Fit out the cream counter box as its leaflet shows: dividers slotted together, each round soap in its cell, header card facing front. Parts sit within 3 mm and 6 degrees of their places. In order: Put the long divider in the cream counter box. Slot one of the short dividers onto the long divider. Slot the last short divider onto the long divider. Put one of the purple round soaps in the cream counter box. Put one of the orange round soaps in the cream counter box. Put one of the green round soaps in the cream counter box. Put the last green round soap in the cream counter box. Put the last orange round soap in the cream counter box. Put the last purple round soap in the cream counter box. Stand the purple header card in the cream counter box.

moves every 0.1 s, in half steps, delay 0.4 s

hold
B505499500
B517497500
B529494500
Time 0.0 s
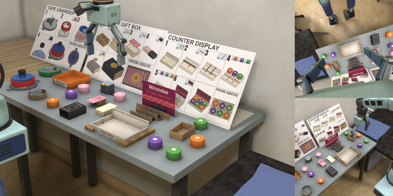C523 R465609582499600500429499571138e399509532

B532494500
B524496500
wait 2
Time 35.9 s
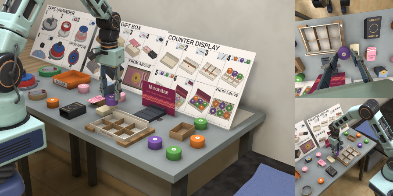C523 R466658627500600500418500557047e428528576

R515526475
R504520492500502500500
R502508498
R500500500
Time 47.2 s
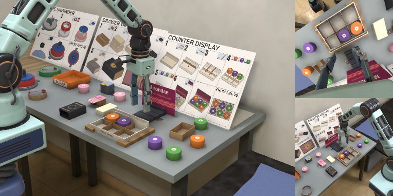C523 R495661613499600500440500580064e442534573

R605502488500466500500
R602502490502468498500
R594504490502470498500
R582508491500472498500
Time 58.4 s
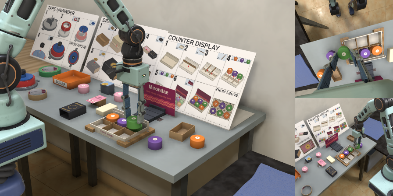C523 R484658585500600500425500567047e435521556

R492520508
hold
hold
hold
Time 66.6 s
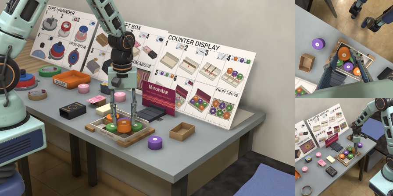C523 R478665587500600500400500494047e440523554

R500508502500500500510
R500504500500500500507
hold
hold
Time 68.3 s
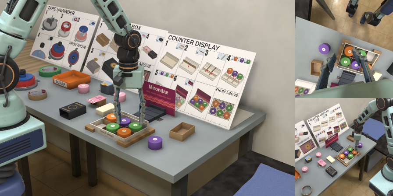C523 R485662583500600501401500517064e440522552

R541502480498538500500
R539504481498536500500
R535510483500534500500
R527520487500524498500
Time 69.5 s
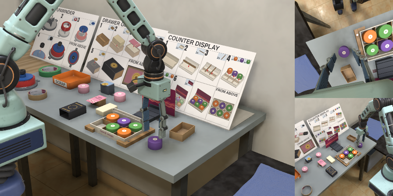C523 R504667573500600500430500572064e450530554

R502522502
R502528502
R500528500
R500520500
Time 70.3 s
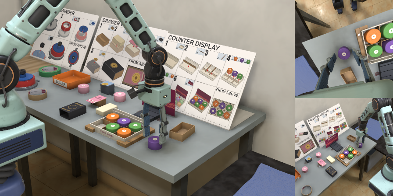C523 R504673574500600500430500572064e453533555

hold
hold
hold
hold
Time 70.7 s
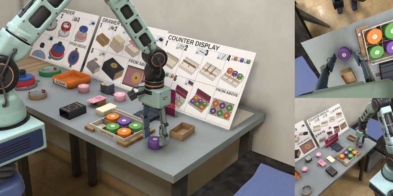C523 R504673574500600500430500572064e454533555

hold
hold
hold
R500480500
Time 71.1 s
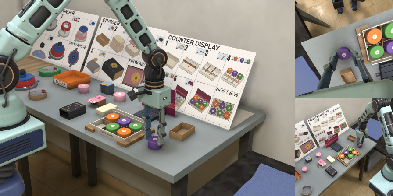C523 R504674574500600500430500572047e454533556

R498458500
R488436506500504500500
R475430515500510500500
R453446532500520500500
R430474547500530502500
R418492557500534502500
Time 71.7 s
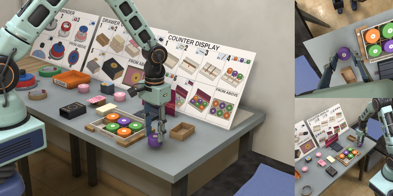C523 R504669574500600500430500572047e452531555

R416498559500536500500
R414500559502536500500
R414500557502536502500
R414500559502536502500
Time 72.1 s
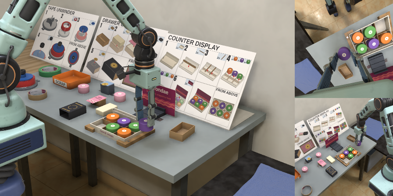C523 R494658580500600500442500581047e440523555

R414500557500534502500
R418502555500534502500
R428506549502530502500
R453518534502520502500
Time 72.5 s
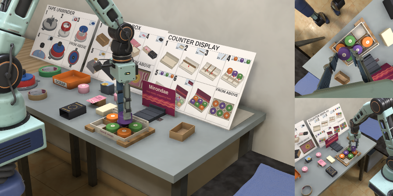C523 R476658593501600501466500594047e429520561

R475526517500512500500
R492518506
R498506500
hold
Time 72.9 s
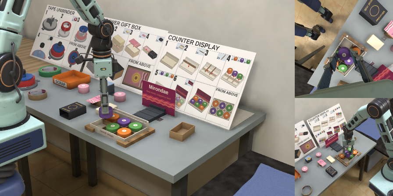C523 R459659605500600500490500599047e419520567

R500500500
R500502500
R502512498
R504524496
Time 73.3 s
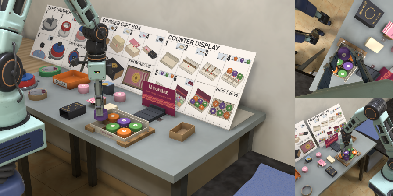C523 R456662607500600500495500600047e419521570

R502534496
R500538498
R500534500
R500524502
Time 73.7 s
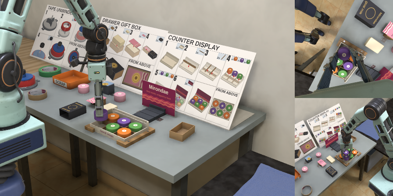C523 R456663607500600500495500600047e419522571

R500514500
R500506500500500500510
R500502500500500500507
R500502500
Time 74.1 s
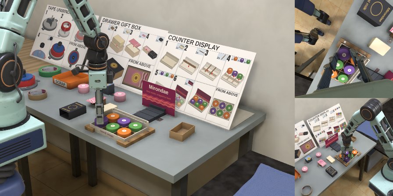C523 R456671606500600500495500600047e423526575

hold
hold
hold
R502478500
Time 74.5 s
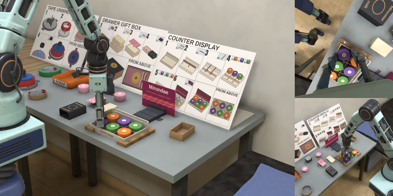C523 R456673607500600500495500600057e424527576

R508456504500504500460
R527440517500514500460
R551438532500526500462
R568448543500534500500
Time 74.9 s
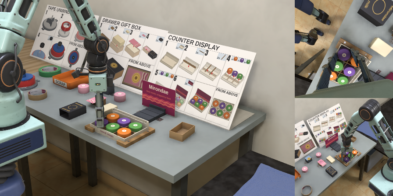C523 R456673606500600500495500600055e424527576

R574462547500538500500
R576470549500538500500
R576472549500538500500e517532537
R578470547500538500500
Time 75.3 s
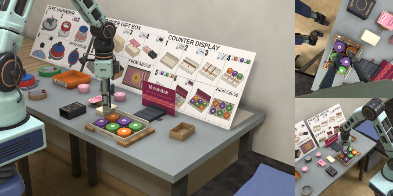C523 R464660611500600500508500600021e421523572

R576470549500538500500
R580470549502540498500
R578474553502538498500
R582480561500532498500
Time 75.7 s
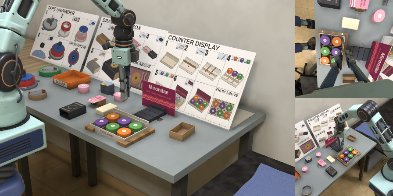C523 R481653621500600500536500593014e424528578

R578488565500522498500
R562498556502512498500
R540504542
R519504523
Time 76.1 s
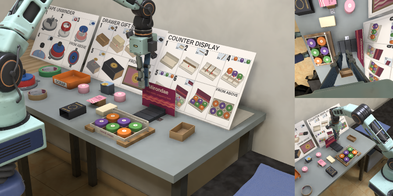C523 R498647633500600500561500579014e431538586

hold
R502498500
hold
R500502500
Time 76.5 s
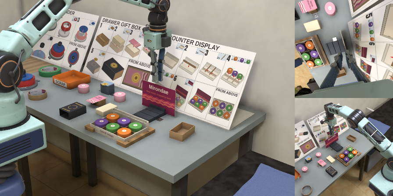C523 R510647643500600500567500574014e441553592

R500516502
R500530504
R500540504
R500540502
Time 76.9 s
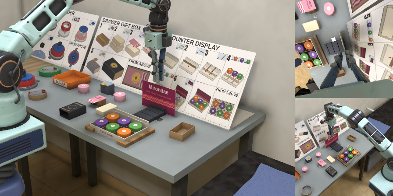C523 R510647643500600500567500574014e442554592

R500528500
R500516500
R500506500
hold
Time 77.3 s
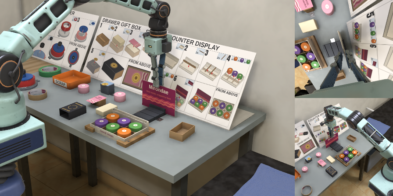C523 R510653644500600500567500574014e443556593

R500500500500500502486
hold
R500500500
hold
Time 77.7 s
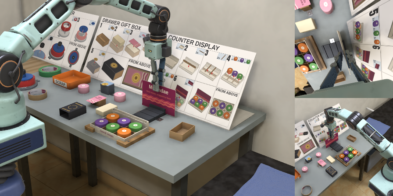C523 R510656644500600500567500574014e443558594

hold
hold
hold
hold
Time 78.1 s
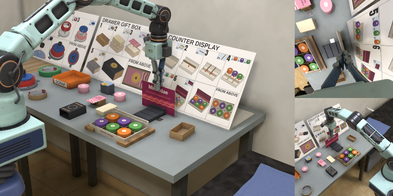C523 R510656644499600500567500574001e444558593

R500480500
R498458498
R492438490
R481436477498500500500
R462452457498500498500
R442478438
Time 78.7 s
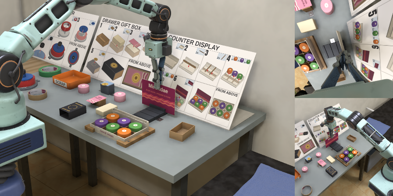C523 R510653644500600500567500574001e443558593

R433494425498500498500
R429498421496500500500
R429500421496500500500
R435500425496500500500
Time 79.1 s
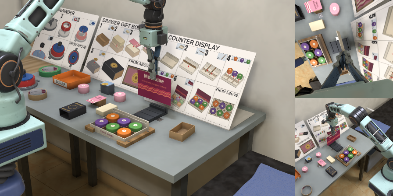C523 R504642637501600500567499574001e437546589

R448506444496500500500
R465512465
R485510483
R496504494498500500500
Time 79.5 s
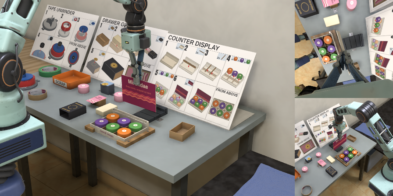C523 R489642621503600499567499574001e425530580

hold
hold
R500506500
R500512498
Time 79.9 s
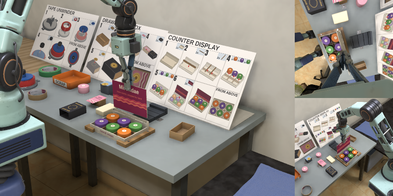C523 R482643614503600498567500574001e419524575

R500514498
R500514500
R498508504
R496504504
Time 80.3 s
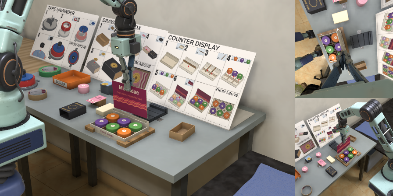C523 R482644614503600497567500574001e419525575

R498504502502500502500
R504504498506500506500
R508504498
R508502502
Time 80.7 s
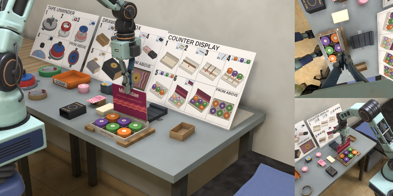C523 R482647614503600497567500574001e420525576

R504506502
R502512500
R502520498
R500526498
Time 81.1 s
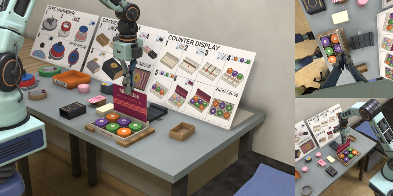C523 R483648614500600500567500574001e422526576

R498532498
R498534498
R500526500
R500514500
